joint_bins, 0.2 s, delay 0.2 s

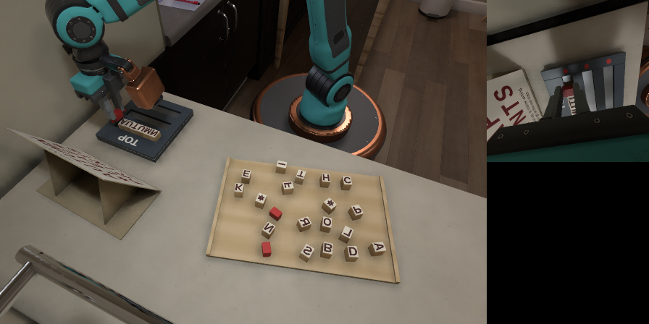R joints 50 16 91 0 73 -124, 544 -569 851, 0 1 -100, -96 28 0, 20. Camera 1045 -190 1363, -61 -8 -79, -15 99 2

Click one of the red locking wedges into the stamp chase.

128 128 128 128 128 128 0
